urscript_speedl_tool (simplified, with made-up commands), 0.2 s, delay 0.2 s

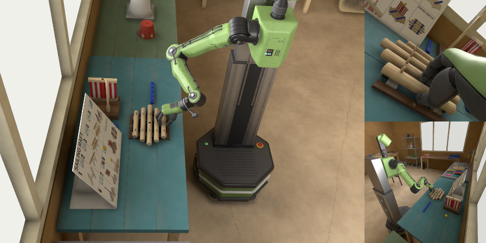R 32 1447 1364, -25 97 1, -97 -25 -4, 19, tips 15 29 124, 23 64 125, 7 64 126, -10 43 56. Base. Camera 1482, 6 72 69, 100 -8 0

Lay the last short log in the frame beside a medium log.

speedl(in_tool([0.000, 0.000, 0.000, 0.00, 0.00, 0.00]), a=5)
rq_move(182)
set_thumb([0.000, -0.008, 0.000])
set_index([0.001, 0.014, -0.001])
set_middle([0.000, 0.014, 0.000])
set_ring([0.000, 0.000, 0.000])
set_base([0.000, 0.000, 0.00])
